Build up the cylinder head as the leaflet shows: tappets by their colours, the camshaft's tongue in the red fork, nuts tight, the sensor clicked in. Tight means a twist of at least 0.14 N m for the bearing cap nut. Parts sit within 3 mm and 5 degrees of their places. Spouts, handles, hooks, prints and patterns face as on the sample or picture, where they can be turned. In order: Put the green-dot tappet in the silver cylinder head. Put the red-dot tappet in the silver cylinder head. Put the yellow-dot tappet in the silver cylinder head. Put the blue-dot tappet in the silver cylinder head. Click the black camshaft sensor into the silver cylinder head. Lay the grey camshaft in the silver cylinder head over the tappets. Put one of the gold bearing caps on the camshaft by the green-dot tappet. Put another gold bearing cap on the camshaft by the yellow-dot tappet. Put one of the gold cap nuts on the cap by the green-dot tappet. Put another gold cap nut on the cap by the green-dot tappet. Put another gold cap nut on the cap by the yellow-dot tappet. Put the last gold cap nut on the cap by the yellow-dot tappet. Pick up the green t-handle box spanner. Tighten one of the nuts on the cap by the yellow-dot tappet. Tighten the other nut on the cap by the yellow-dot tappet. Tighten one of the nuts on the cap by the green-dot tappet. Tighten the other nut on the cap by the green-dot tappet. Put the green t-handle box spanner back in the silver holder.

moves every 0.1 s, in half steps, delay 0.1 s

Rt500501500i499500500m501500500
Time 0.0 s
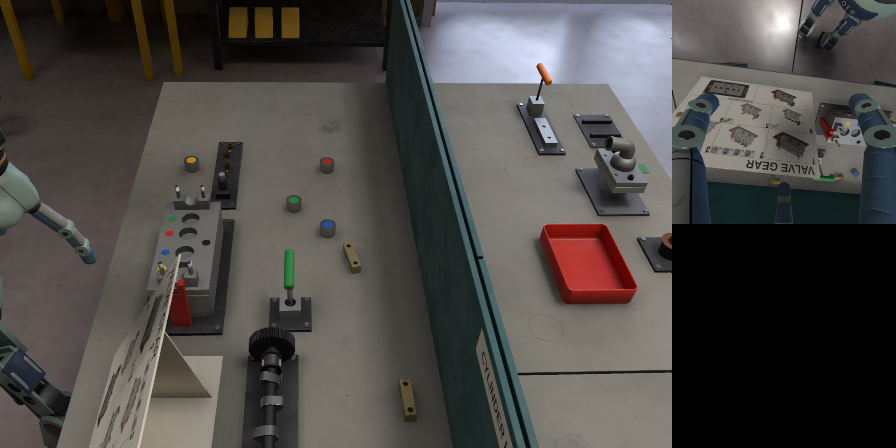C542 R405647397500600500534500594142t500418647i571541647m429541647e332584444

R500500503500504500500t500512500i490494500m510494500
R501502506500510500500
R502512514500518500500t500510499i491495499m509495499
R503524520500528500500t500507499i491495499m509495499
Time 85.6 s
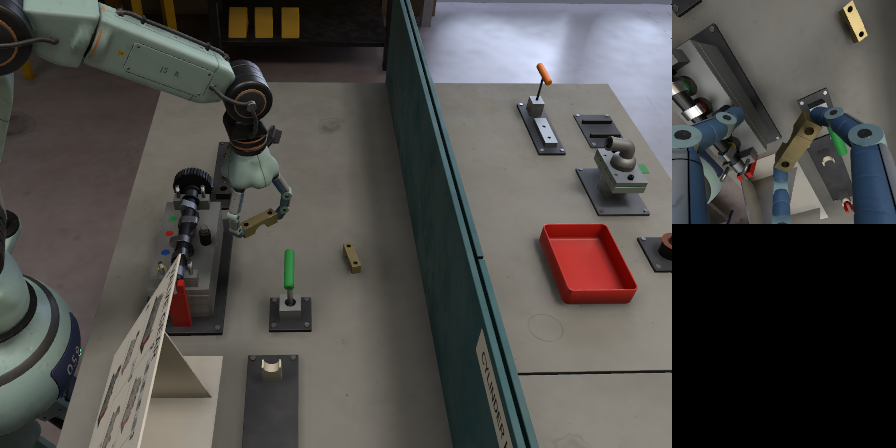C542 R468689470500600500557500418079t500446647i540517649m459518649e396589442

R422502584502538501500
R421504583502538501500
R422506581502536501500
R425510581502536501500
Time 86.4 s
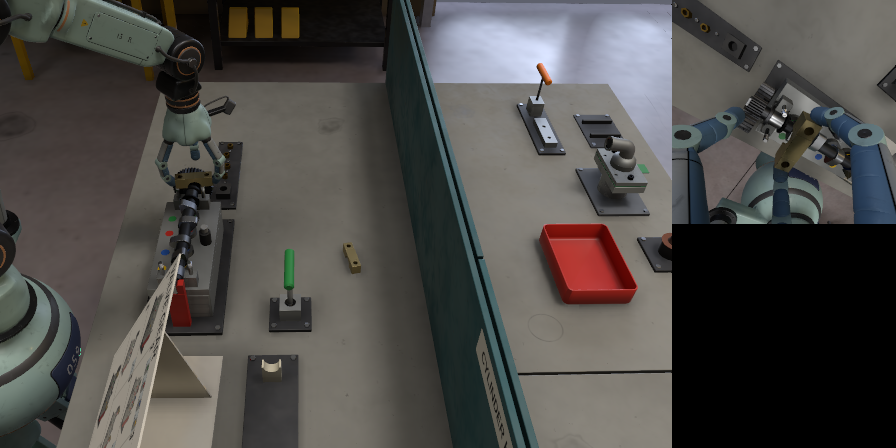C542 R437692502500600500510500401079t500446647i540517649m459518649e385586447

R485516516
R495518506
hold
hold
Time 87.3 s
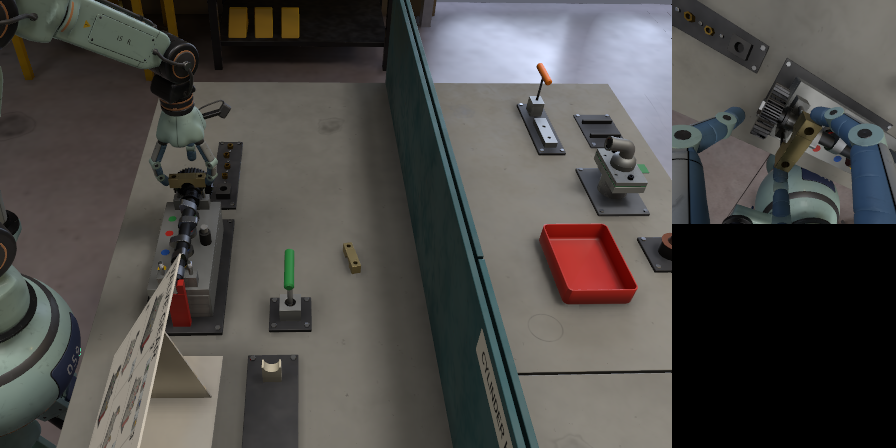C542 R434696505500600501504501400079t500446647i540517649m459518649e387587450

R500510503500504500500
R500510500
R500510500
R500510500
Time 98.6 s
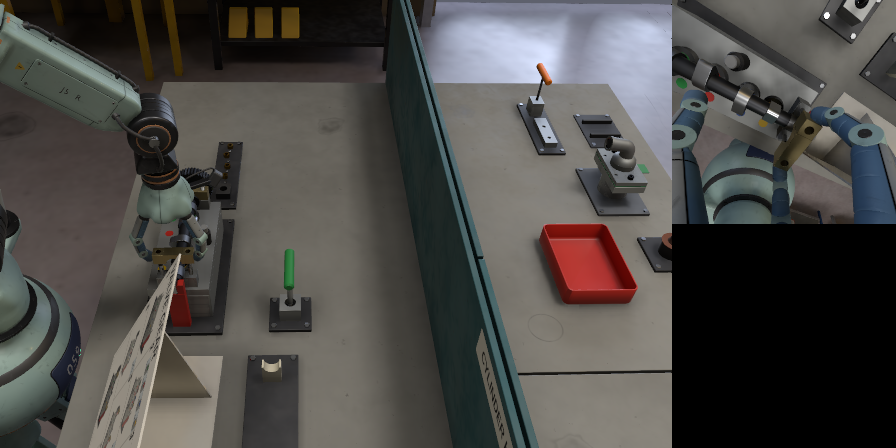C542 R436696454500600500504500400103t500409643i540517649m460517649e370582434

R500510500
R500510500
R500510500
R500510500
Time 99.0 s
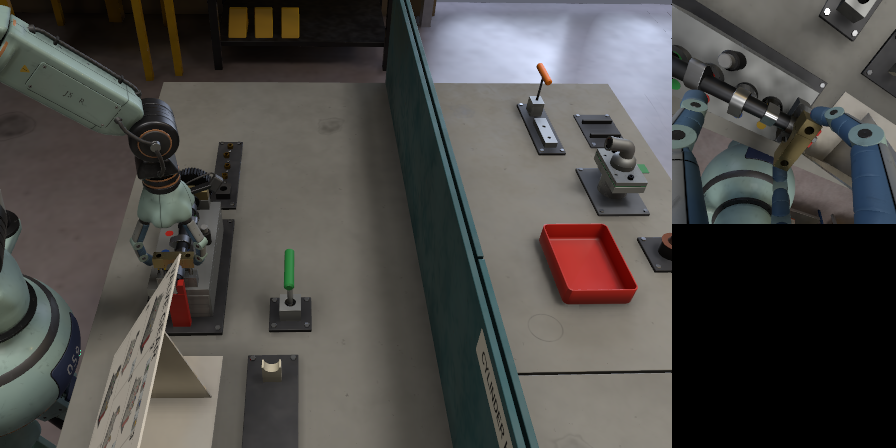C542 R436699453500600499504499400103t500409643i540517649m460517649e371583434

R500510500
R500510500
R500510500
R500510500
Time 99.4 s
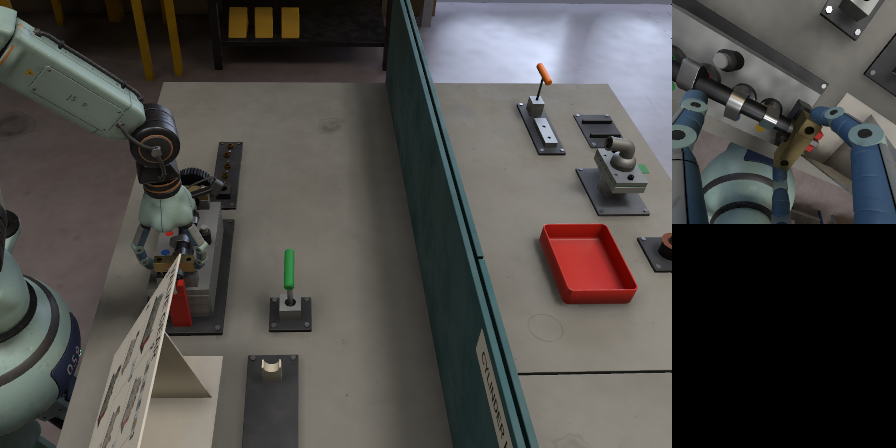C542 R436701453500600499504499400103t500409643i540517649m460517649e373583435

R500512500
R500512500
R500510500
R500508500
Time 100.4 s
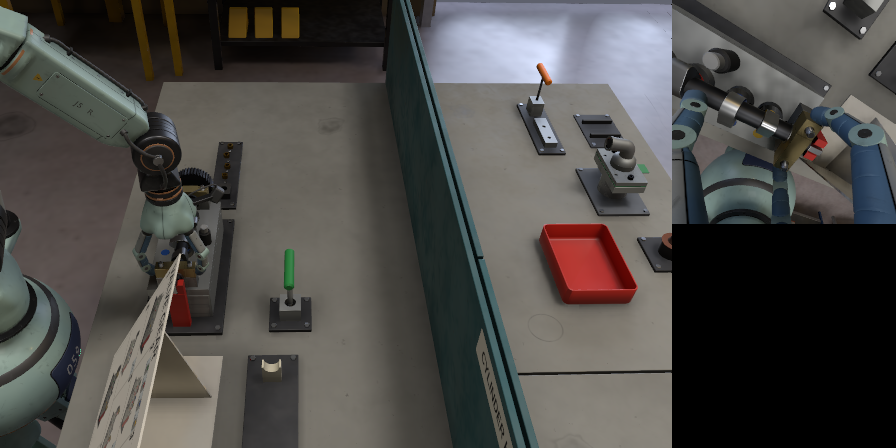C542 R436705453500600499504499400103t500409642i540517649m460517649e376583436

Rt500491494i525514497m475515497
Rt500499499i515510497m485510497
Rt500505503i497502499m502502499
Ri489498500m511498500
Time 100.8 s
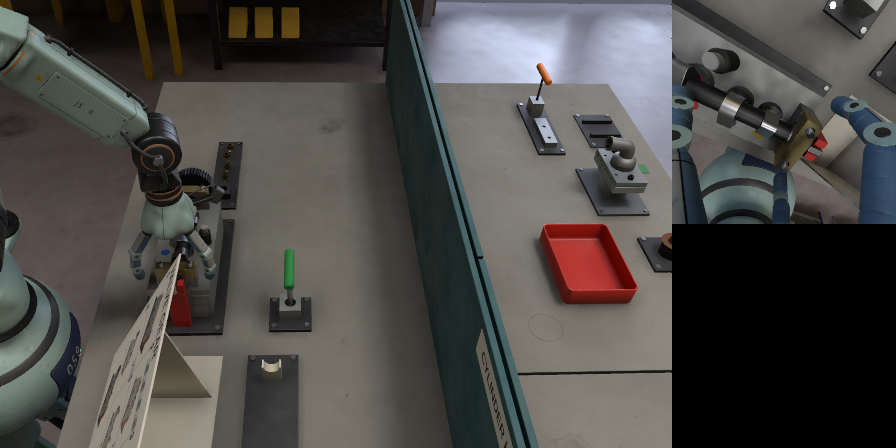C542 R436705453500600499504499400142t500399637i561529647m439530647e376583436

Rt500505503i489498500m511498500
Rt500503501
hold
hold
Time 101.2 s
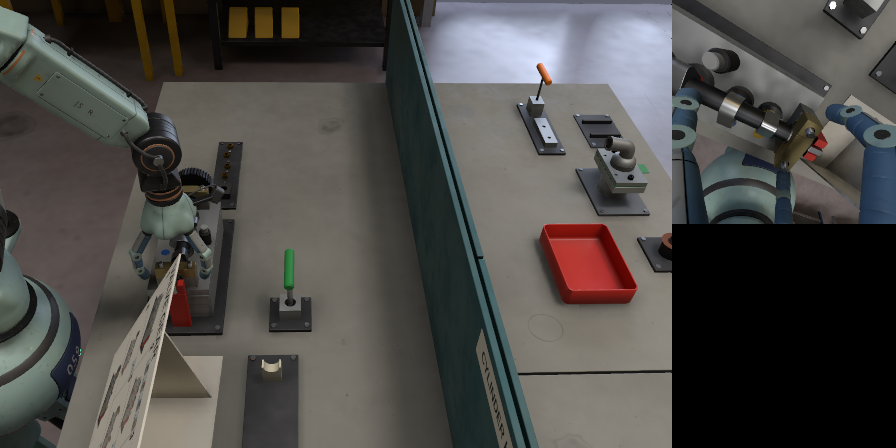C542 R436705453500600499504499400123t500406641i550528647m450528647e376583436

hold
hold
R500482500
R500466500
R500464500
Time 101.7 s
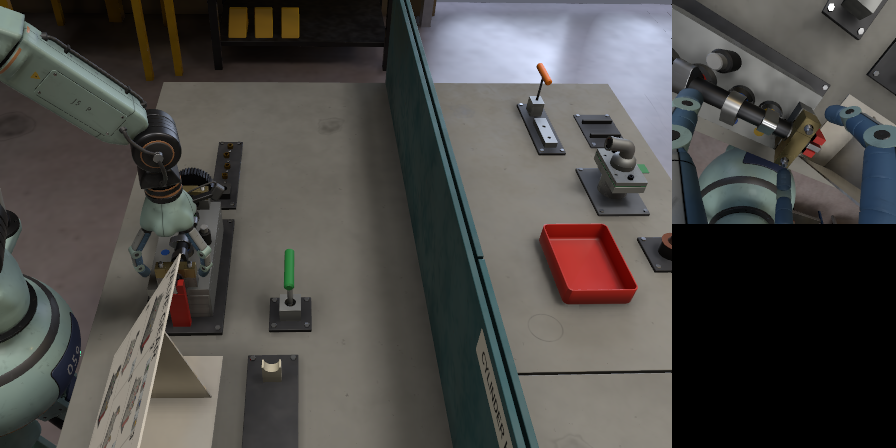C542 R436702454500600499504499400122t500406641i549528647m451528647e375583435

R500472500
R500484500
hold
hold
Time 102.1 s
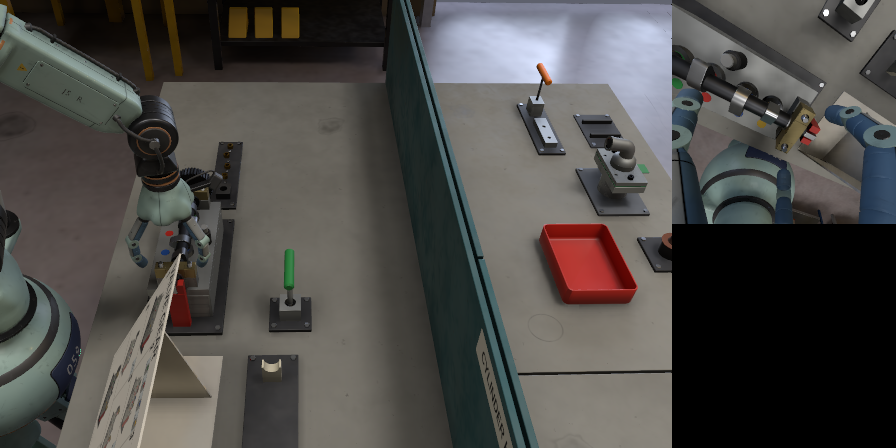C542 R436697453500600499504499400122t500406641i549528647m451528647e370582434

hold
Rt500501500i501501500m499501500
Rt500503502i506504501m494504501
Rt500507504i514508501m486508501
Rt500510505i519511500m481511500
Ri516509499m484509499
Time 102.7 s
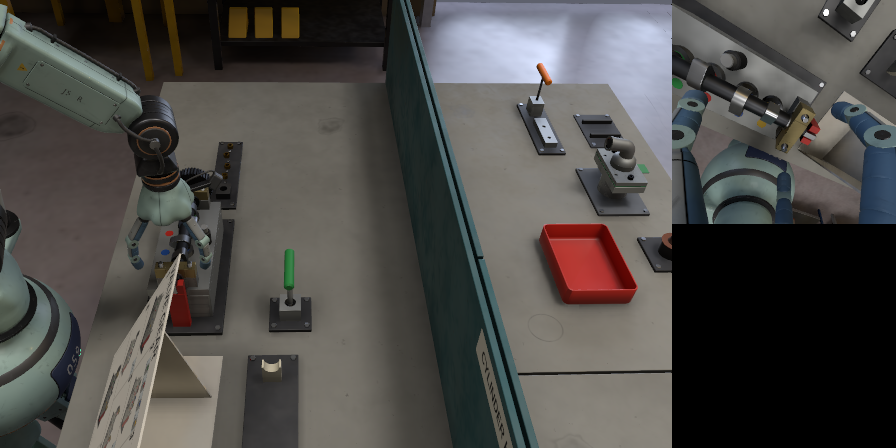C542 R436697453500600499504499400133t500411643i559534648m441534648e370582434

Rt500505502
Ri503502499
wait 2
R501488508t500513501i490494500m511494500
R501476518
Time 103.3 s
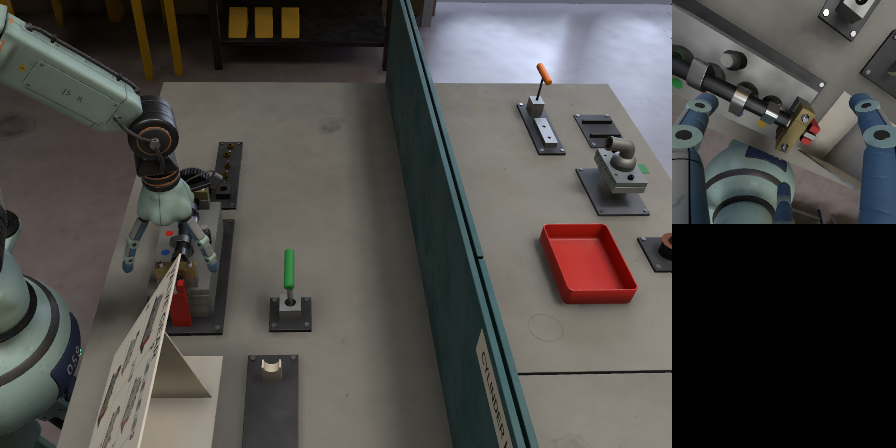C542 R436697453500600499504499400142t500418646i571541647m429541647e370583434

R501474536t500511500i491495500
R502478554t500506499i491495499m508495499
R505484574t500505499i491495499m509495499
R506488592t500505500i491495500m509495500
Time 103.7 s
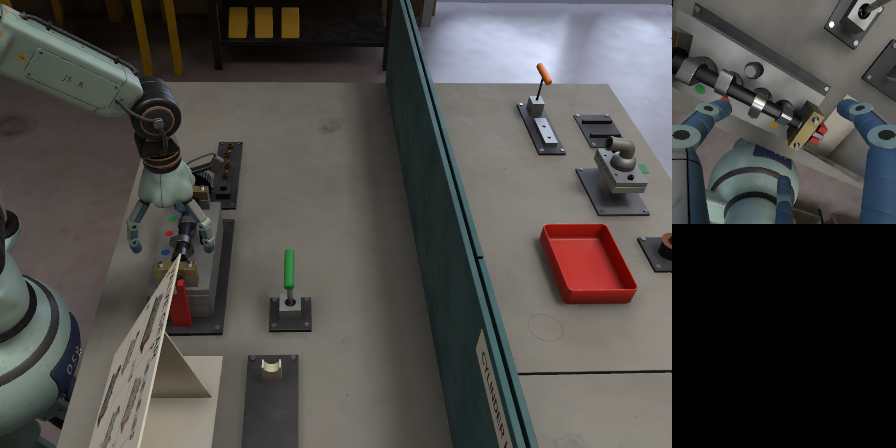C542 R436692461500600499504499400120t500432647i559534647m441534647e370582434

R505492601t500506500i490494500m510494500
R507496605t500507500i489494500m510494500
R506500609t500508500i490494500m510494500
R506504609t500508500i490494497m510494498
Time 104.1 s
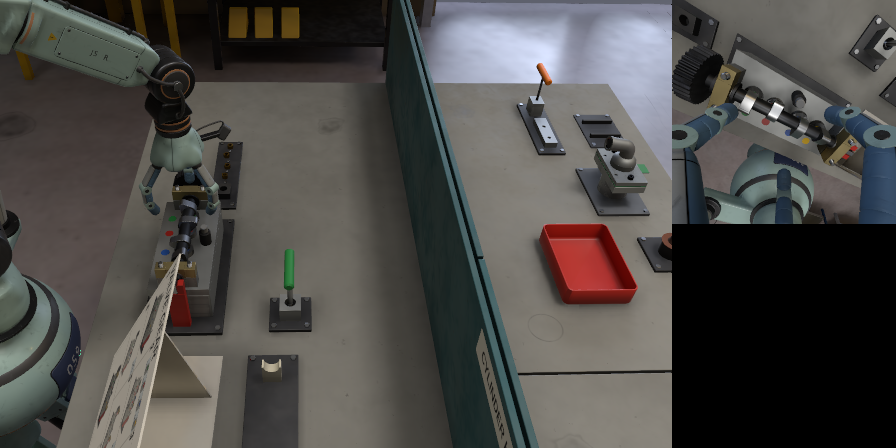C542 R438690482500600498504498400096t500440647i546527647m453527647e378584438

R507508608t500508500i490494493m510494494
R507510608503500500500t500508500i490494490m510494490
R506512609t500508500i489494489m511494488
R507514608t500512494i490494492m510494491
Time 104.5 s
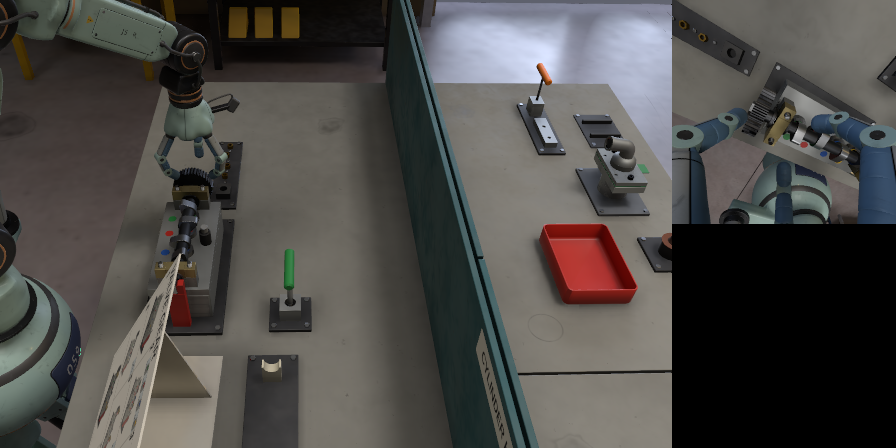C542 R439691506500600498504498400069t500450647i533519640m466519641e388587450

R506518606t500512491i490495496m510494496
R507522605t500512488i492495499m509495499
R507524605t500512491i495497500m505497500
R507526605t500509495i496497500m505498500
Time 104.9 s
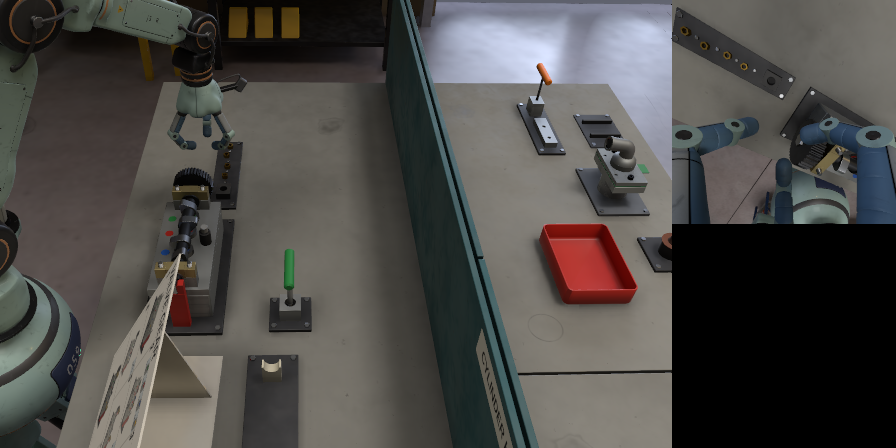C542 R440695529500600498504498400041t500465638i522513633m478512633e395595466

R505530604t500507498
R506536602t500505500
R508542600503500500500t500504500
R507546598
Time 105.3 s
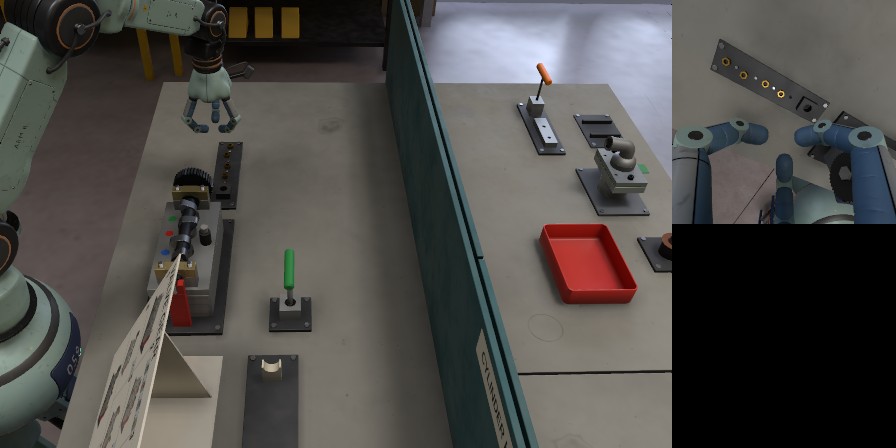C542 R441701552500600499504499400028t500475633i518510633m483511633e401606483

R506552592t500504498i496498498m503498498
R505562584t500503500i499500500m500499500
R504566568t500503499i496498498m503498498
R505566551t500501501i501501501m498501501
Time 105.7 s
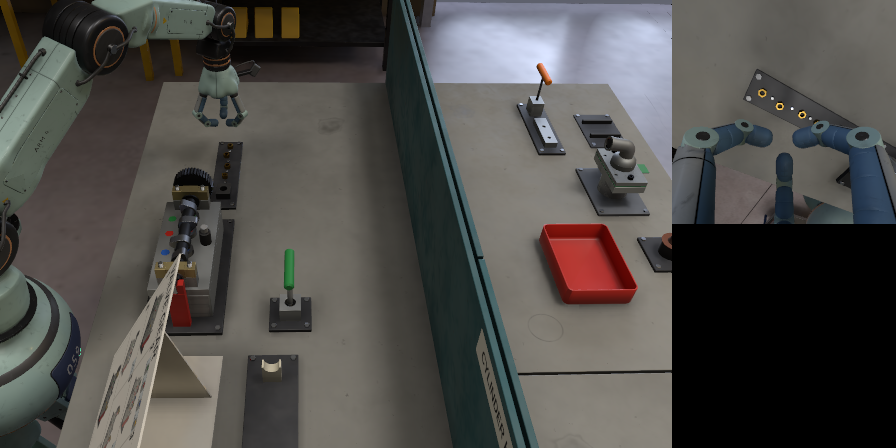C542 R442712572499600499504499400022t500479632i516509632m484509632e404624499

R505560531
R504552515m498501501
R501538506
R500528500
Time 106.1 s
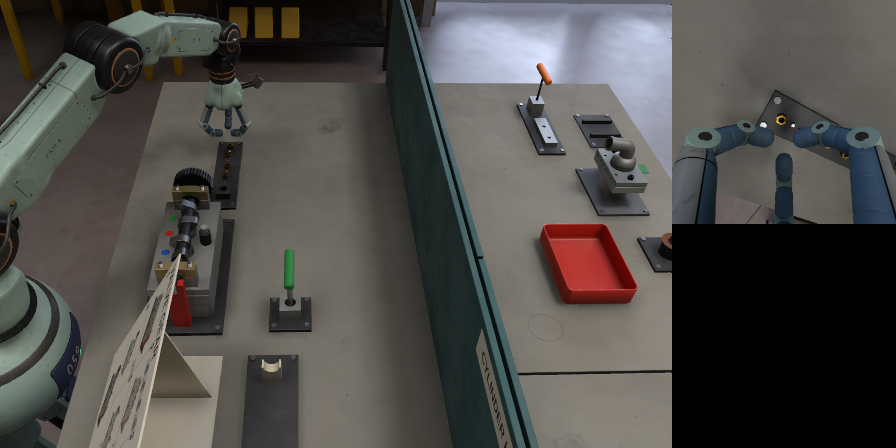C542 R442725580500600499504499400023t500480633i516509633m483510633e406636507

R500514500
hold
hold
R502512501
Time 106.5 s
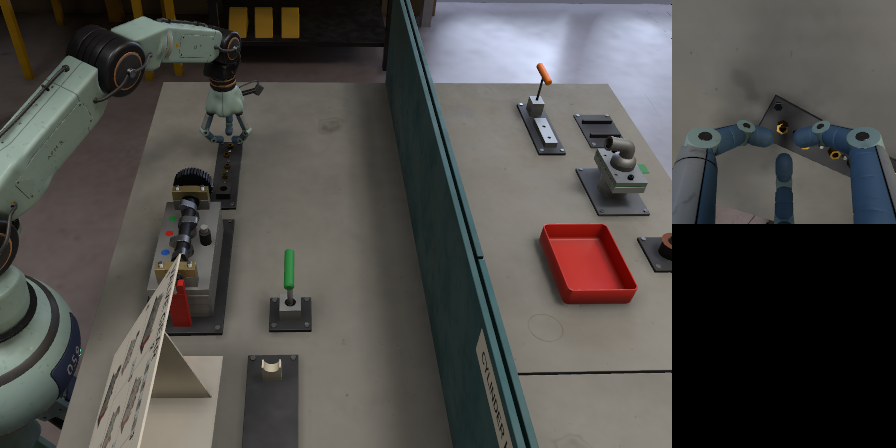C542 R442729580500600500504500400023t500480633i517510633m483510633e406638507

R502522504
R500526503
R502526501
R500522500
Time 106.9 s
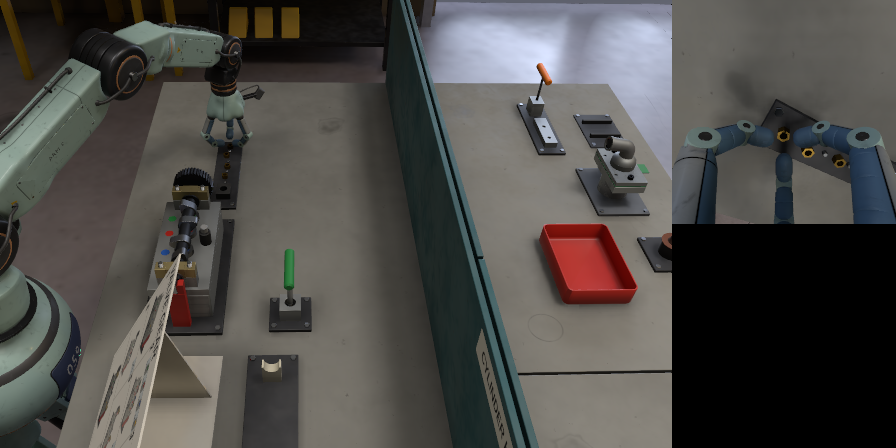C542 R442733581500600499504499400023t500480633i517510633m483510633e406640508

R500518500
hold
R500504500
Ri501500500
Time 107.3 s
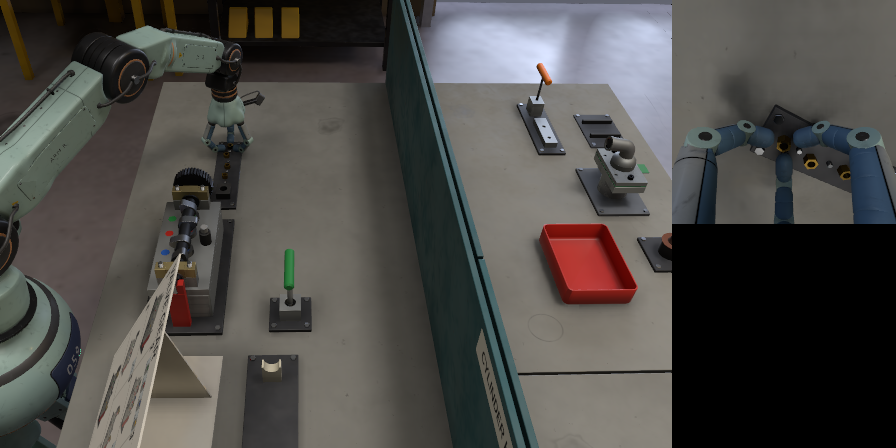C542 R442736581500600500504500400023t500480633i517510633m483510633e407642509

hold
Rt500505500i496498500m504497500
R500502500
Ri496498500m504498500
Rt500504500i496498500m504498500
Ri496497500m504498500
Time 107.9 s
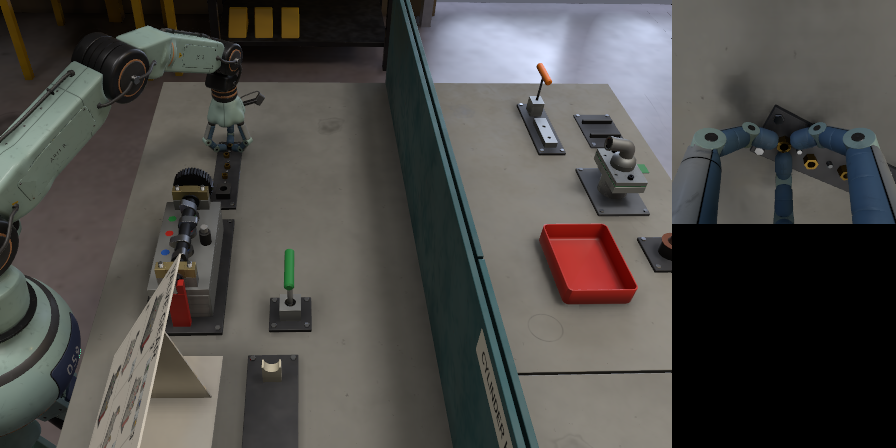C542 R442736581500600500504500400015t500485632i513508632m486507632e407642509

Rt500504500i496498500m504498500
Rt500500499i499499499m501499499
Rt500502498i496498497m504498497
hold
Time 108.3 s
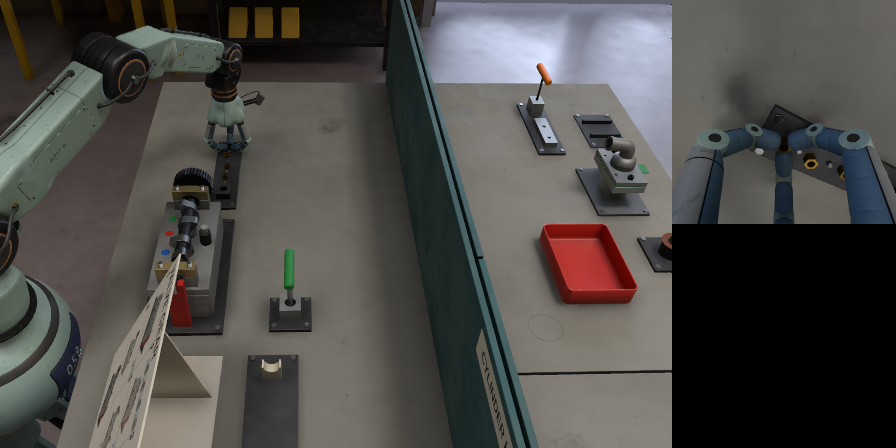C542 R442736581500600500504500400010t500487633i511507633m488506633e407642509

hold
Ri497498498
hold
hold
R500486500
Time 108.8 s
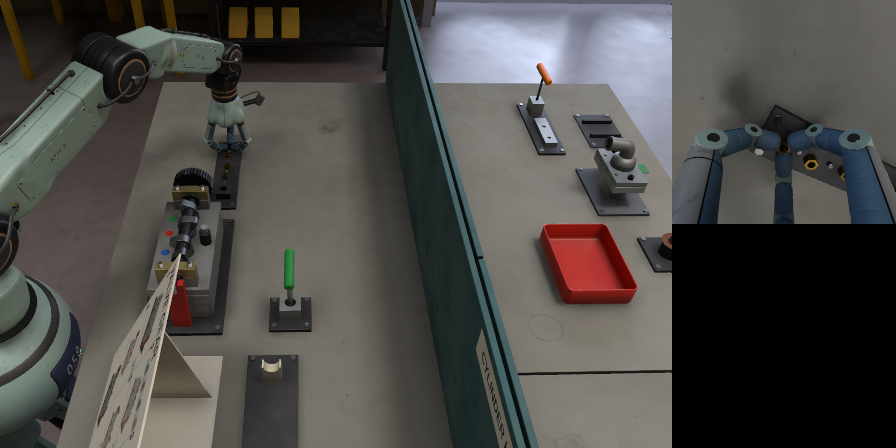C542 R442736581500600500504500400010t500487632i511506632m489506632e407642509

R500468497
R499454492501498498500
R496446479500496500500
R491434458500494500500
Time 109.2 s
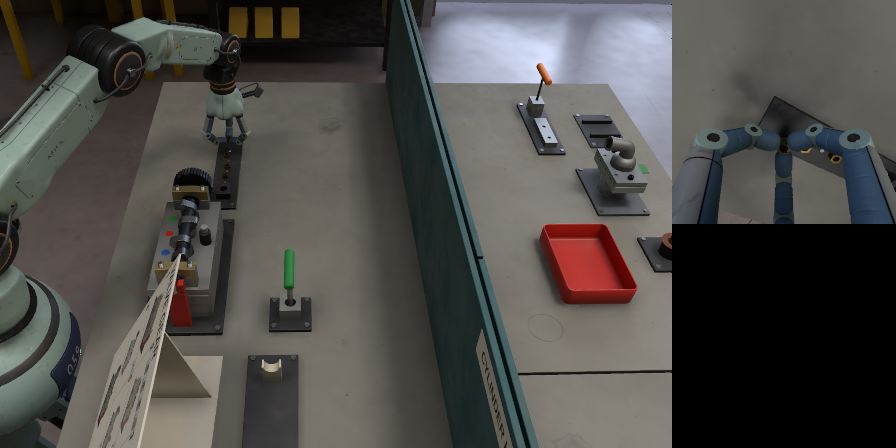C542 R442729580500600500505500400010t500487632i511506632m489506632e406638507

R488426436500490500500
R484426418499488502500
R480430403499486502500
R479440394499484502500
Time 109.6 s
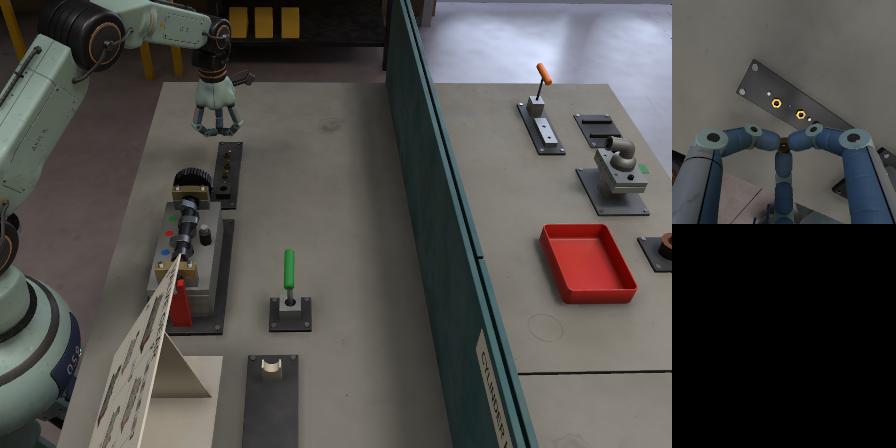C542 R439713564500600501513501401010t500487632i511506632m489506632e403619496

R477446390499482502500
R478452389499482502500
R478458386497482500500
R477464383497482500500
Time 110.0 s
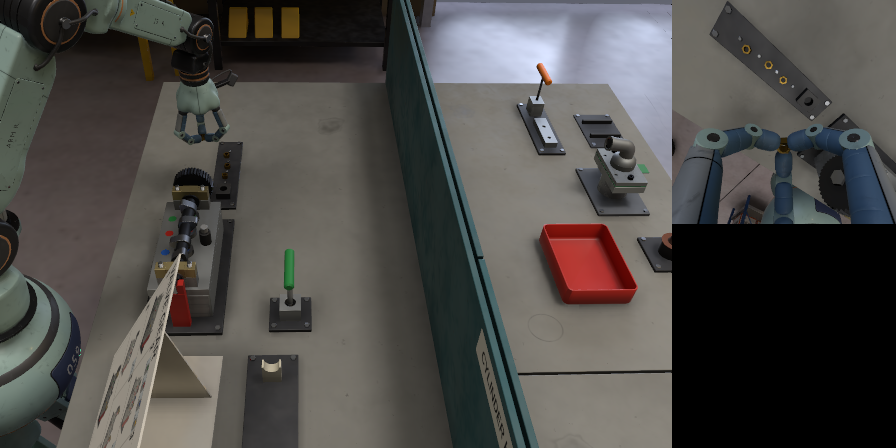C542 R434702540500600501525501403010t500487632i511506632m489506632e397600476

R476468382499482502500
R476478385499484502500
R478488392497484500500
R483502412497486500500
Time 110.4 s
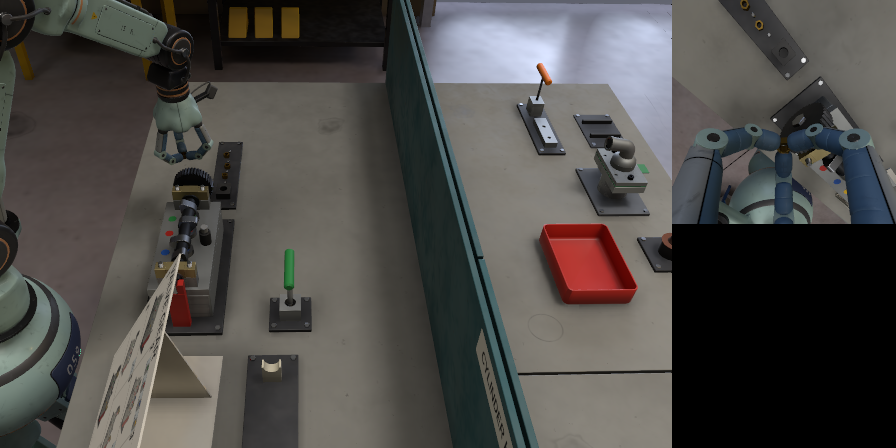C542 R429697515500600501538501407010t500487632i511506632m489506632e388589456

R487512433497488500500
R494522458
R499524482500498500500
R499518494
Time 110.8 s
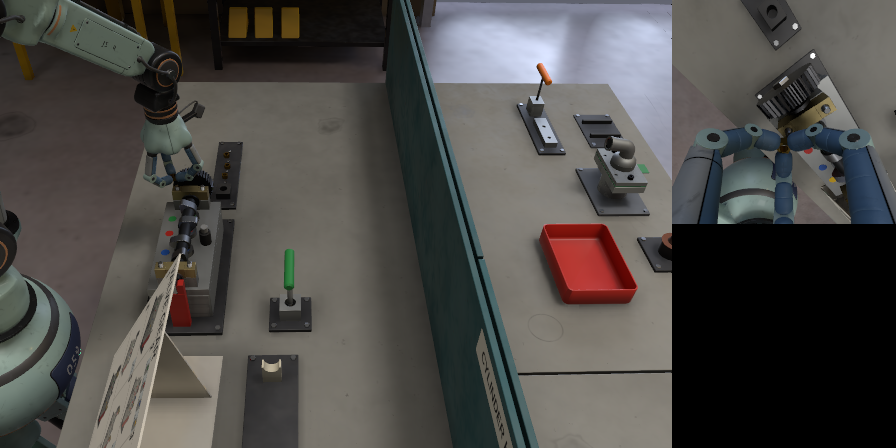C542 R427700502500600501544501410010t500487632i511506632m489506632e384586447

hold
hold
hold
R504502501
R509506502
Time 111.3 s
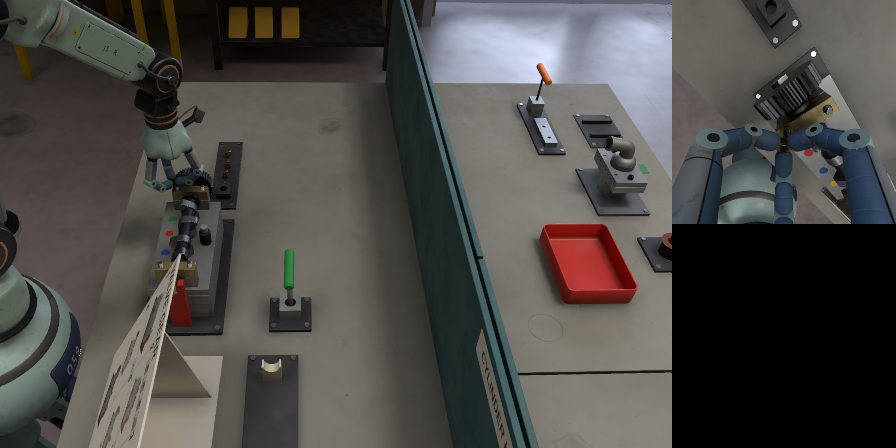C542 R427701502500600501544501410010t500487632i511506632m489506632e384586448

R507508500
R503506500
R500506500
R500506500
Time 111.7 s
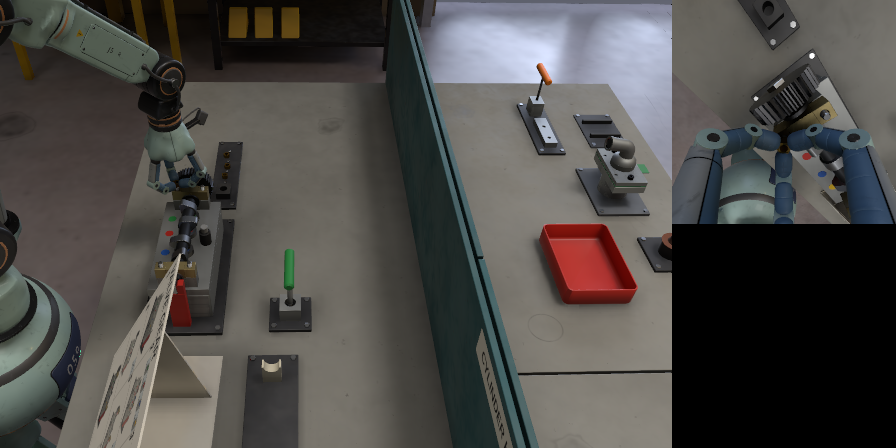C542 R428703502500600501544501410010t500487632i511506632m489506632e385586449

hold
Ri497497498
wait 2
Rt500501500i499499499m502499499
Rt500501500i499500500m501500500
Rt500498500i502501500m498501500
Rt500495500i504502500m496502500
Rt500493500i506503500m495503500
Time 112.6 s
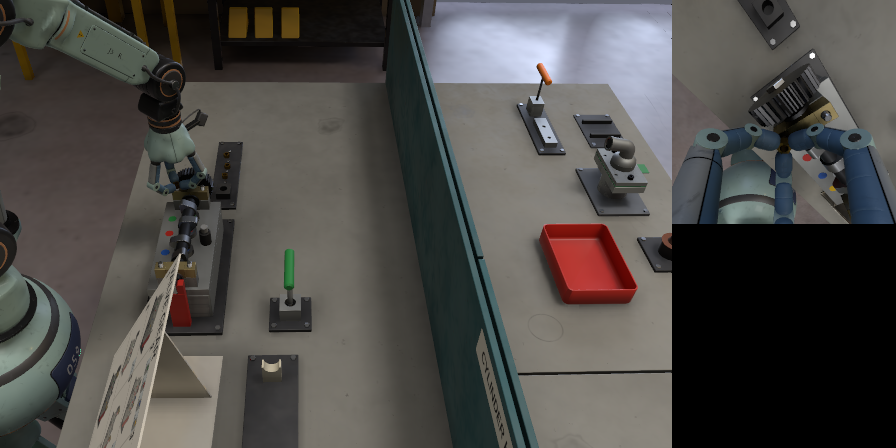C542 R428703502500600501544501410012t500486632i512507632m488507632e386587449

Rm495503500
Rm497502500
hold
R500492500
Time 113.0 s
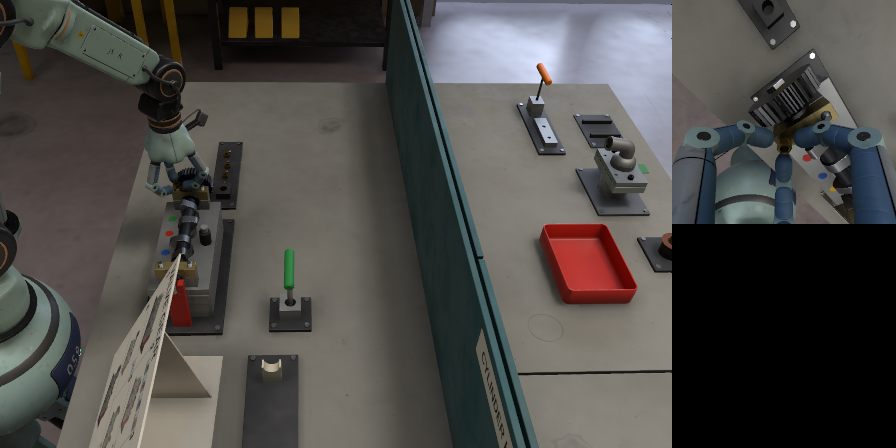C542 R428703502500600501544501410024t500480632i517510632m483510632e386587449

R500480500
R501470508
R505468524500498500500
R509476544
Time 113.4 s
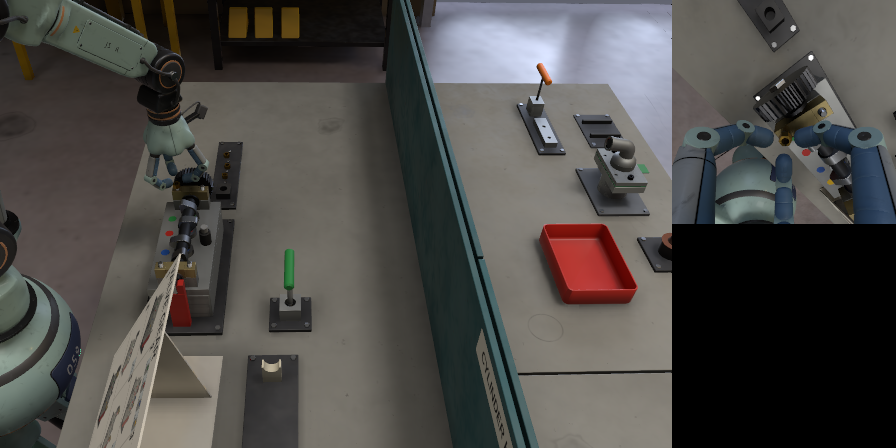C542 R428699503500600501544501410024t500480632i517510632m482510632e384586448

R515488566
R519500584498498499500
R522508598500496500500
R523518607500496500500
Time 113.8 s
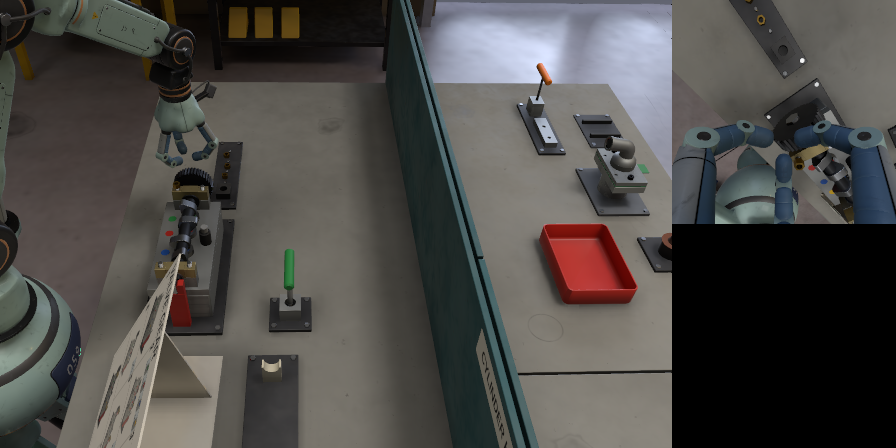C542 R432696519500600500546500411024t500480632i517510632m482510632e389589456

R523526610500498500500
R524534612500496500500
R523540610
R523548607503498500500
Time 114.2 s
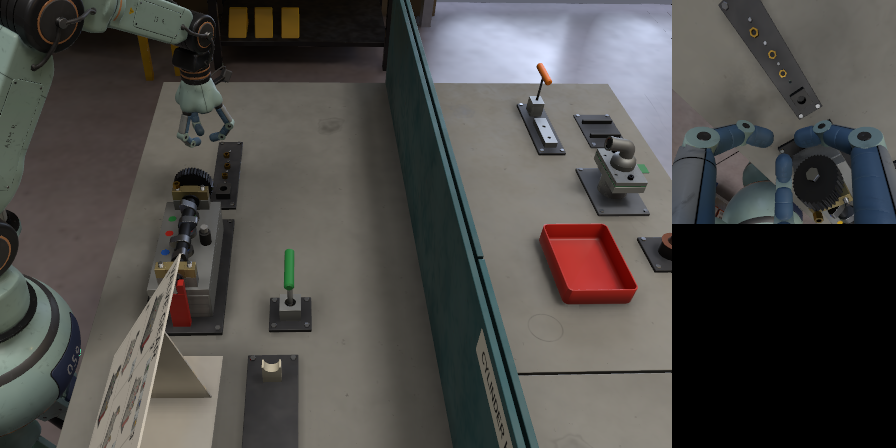C542 R437702543500600499548499412024t500480632i517510632m482510632e397599474

R521556603503496500500
R519562592
R517568578
R513568557501498498500
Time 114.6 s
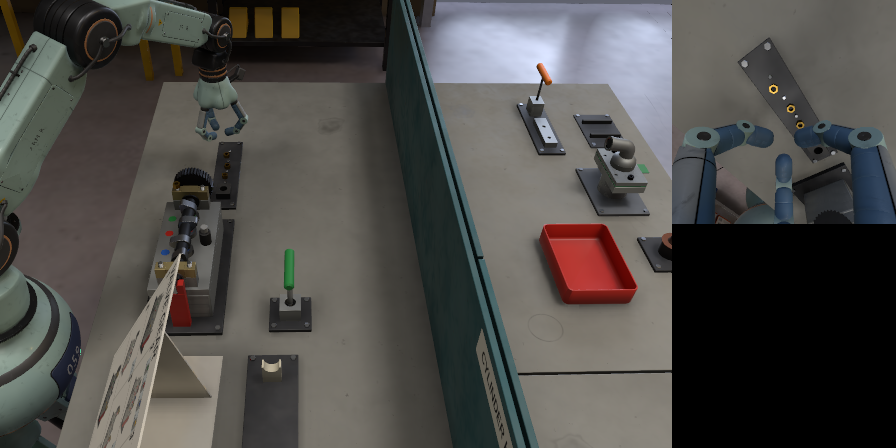C542 R441715564499600499550499413025t500480632i517510632m482510632e403616493

R508560533
R505550516
R504536505
R502524501
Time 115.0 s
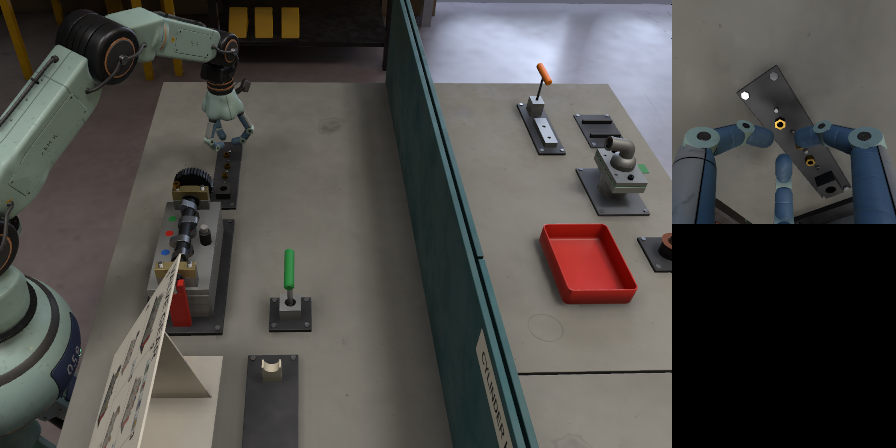C542 R442727571500600499550499414025t500480632i517510632m482510632e406628501

hold
hold
hold
R497510500502494501500
